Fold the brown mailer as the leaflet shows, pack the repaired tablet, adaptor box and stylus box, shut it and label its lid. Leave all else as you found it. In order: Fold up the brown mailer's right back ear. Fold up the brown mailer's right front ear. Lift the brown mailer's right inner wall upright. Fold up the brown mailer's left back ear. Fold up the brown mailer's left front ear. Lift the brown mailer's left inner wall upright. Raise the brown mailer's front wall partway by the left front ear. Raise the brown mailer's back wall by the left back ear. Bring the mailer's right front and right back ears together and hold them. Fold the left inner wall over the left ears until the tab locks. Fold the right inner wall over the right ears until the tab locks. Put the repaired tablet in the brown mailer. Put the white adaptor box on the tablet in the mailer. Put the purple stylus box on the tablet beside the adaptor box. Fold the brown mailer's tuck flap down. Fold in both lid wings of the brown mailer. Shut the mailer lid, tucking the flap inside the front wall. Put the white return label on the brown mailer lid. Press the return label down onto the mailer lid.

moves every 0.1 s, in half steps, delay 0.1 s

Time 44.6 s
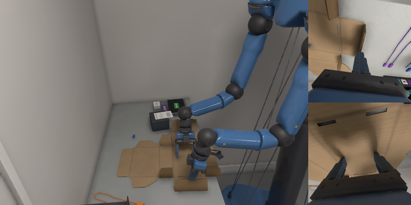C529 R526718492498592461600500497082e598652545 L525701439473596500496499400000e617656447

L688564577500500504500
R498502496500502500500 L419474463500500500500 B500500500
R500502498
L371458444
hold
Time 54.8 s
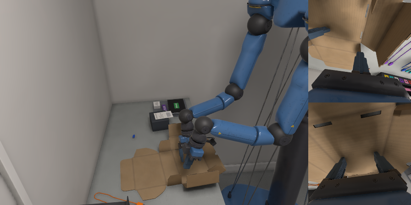C529 R531718485506593463599500515084e597652543 L518694449468595497516502401000e614655449

L406508485
L414520486499500494500
L424536489500502484500
L455558493501502476500
L486572498501502472500
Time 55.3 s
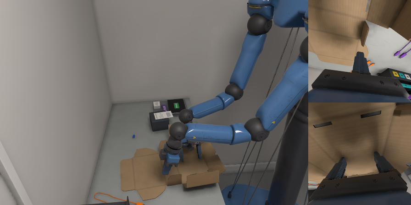C529 R531718485506593463599500515084e597652543 L494699445473596497516501401000e589645448

L500554500502502480500
L500526500501502490500
L500512500
hold
hold
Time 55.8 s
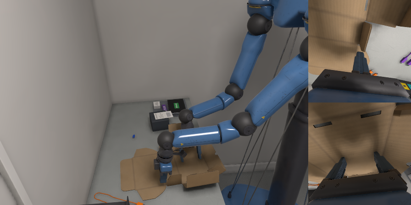C529 R531718485506593463599500515084e597652543 L493709444488599498514499401000e578639448

hold
hold
hold
L494504499
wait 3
L506504503
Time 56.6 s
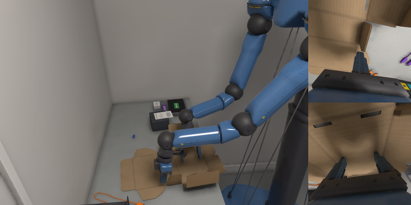C529 R531718485506593463599500515084e597652543 L493709444488599498514499401000e578638448

L517502506
L523488505500500504500
L527472505499500506500
L535472506499500506500
L541476507499500506500
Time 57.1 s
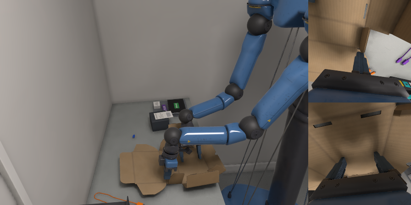C529 R531718485506593463599500515084e597652543 L499703446482598497514500401000e589646449

L547484507499500506500
L551492508498500504500
L551500508498500504500
L549506508500500504500
L539510506500500502500
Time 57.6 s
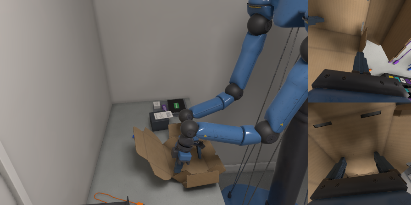C529 R531718485506593462599500515084e597652543 L512698448473596496515500401000e606653449

L527514503500500500500
L519514504500500500500
L519516504500500500500
L516516502500500500500
R500524502 L514518502500500500500
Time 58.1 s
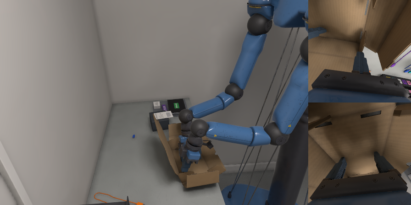C529 R531718485506593463599500515084e597652543 L519699449471596495515500401000e614655450

R494504501 L508514501500500500500
R488480499502504502460
R486454502500518514460
R497442506497530525460
R505442506493542527460
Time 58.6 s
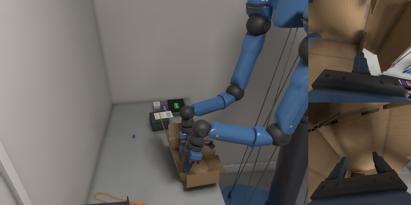C529 R529710486492592463600509503062e604654545 L520700449471595495515500401000e616656450

R505446506493550525466
R501450508491552523500
R501454512486552520500
R506460521482552516500
R512466531480550514500
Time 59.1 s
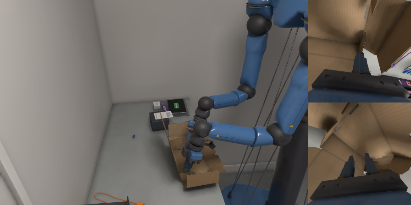C529 R530697489459584465588526459028e618657552 L520700449471595495515500401000e616656450

R515476541479550512500
R516486549477552513500
R518490552475550511500
R518492552471548511500
R519494556469548512500
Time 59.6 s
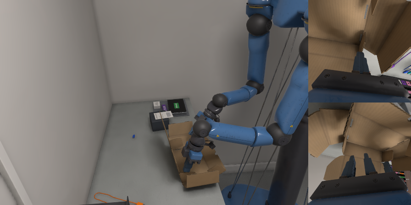C529 R535691501435571474555520419028e635656564 L520700449471595495515500401000e616656450

R517502556469546512500
R505528544469542508500
R493556529470538503500
R482576514486526498500
R476580501503512492500
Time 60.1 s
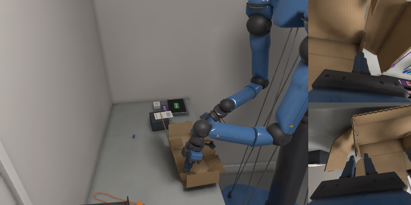C529 R537699513422560485518498402028e645654573 L520700449471595495515500401000e616656450

R479556496507504491500
R490526499
R498510500502500498500
hold
hold
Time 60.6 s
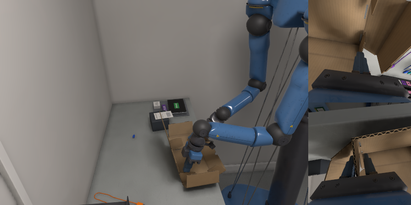C529 R534709513424564489515500401028e639655568 L520700449471595495515500401000e616655450

hold
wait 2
R500500498
R502500498
hold
hold
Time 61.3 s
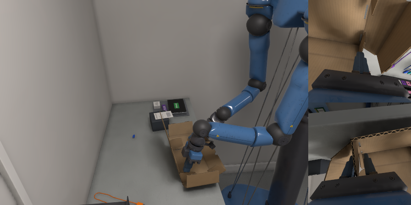C529 R534709513424564489515501401028e639655568 L520700449471595495515500401000e616656450

hold
R494512499 L506516499
R488520499500498498500 L512518501
R479510496 L510518501
R471496493
R461496492
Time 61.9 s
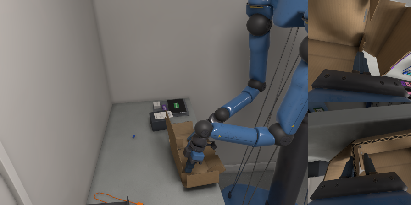C529 R532710512425565488516500401028e638656567 L522701449470595495515500401000e618656450

R459498493
R461502492
R459506493500500502500
R461510492
R465514494
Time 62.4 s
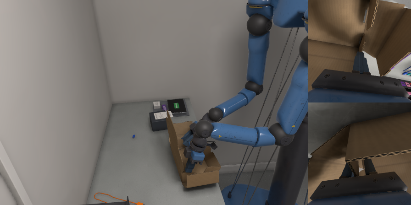C529 R522709510425565488516500401028e630657560 L522701449471595495515500401000e618656450

R475516497
R488518499500502502484
R490520499
R490522499500500500472
R492522501
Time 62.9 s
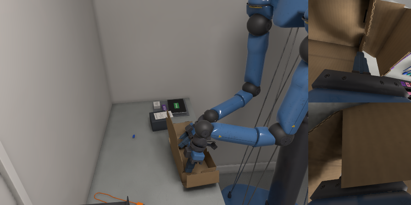C529 R517711509425565488516500401028e627657558 L522701449471595495515500401000e618656450

R492522503
hold
hold
R494520505500500504500
hold
R496520502
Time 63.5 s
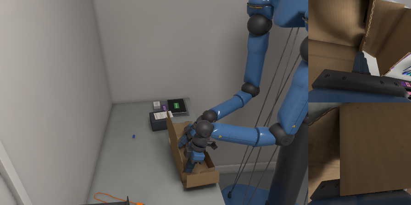C529 R516711509426566488515500401007e625657557 L522701449470595495515500401000e618656450

hold
L496506498
R496524502 L496486498
R496526502 L498460496500500502520
L499438478504506520500
R494528505 L503432453508510537500
L512448432507508540500
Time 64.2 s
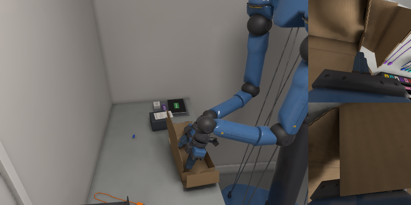C529 R516711509426566488515499401007e625657557 L523692448464593497513502401000e621656449

L521472417504502532500
L522498413503498526500
L521522421504498520500
L512554450505502511500
L502574482504506504500
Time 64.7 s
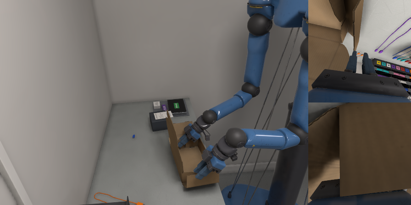C529 R516711509426566488516499401007e625657557 L530686427439579503508510401020e638657451

L496558496504506500500
L494530499
hold
L494504501500500500500
hold
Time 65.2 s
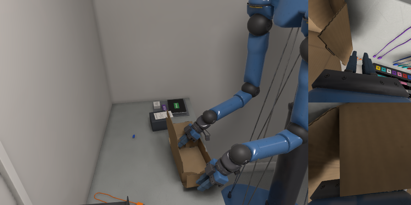C529 R516711509426566488516499401007e625657557 L531698424437578508504513401020e640657452

hold
L491508513512510501528
L485514528524520501540
L481508544527520503500
L480500557525520503540
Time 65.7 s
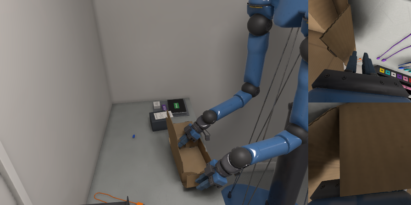C529 R516711509426566488515499401007e625657557 L529699429438575522495525403022e636657451

L479500561523520503535
L479502559523518503518
L481504561520516502500
L481506563516512502486
L485514558510508501500
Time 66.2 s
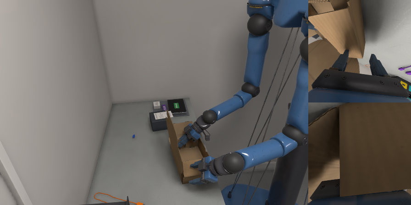C529 R516711509426566488516499401007e625657557 L525699444441566545479542412061e633657449

L488520550502502498488
L493526531490490497500
L502530514477482497486
L507534509471478493500
L511532511471476489490
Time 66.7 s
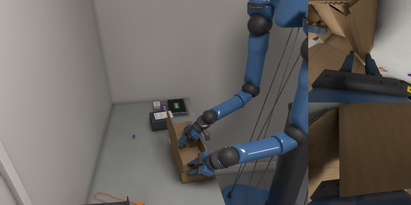C529 R516712508426566487516499401007e626657557 L524702452438569538484536408030e636657450

L509530505471476491486
L508530503473478491490
L508532503477480491490
L508536501481484490500
L508540499487490489500
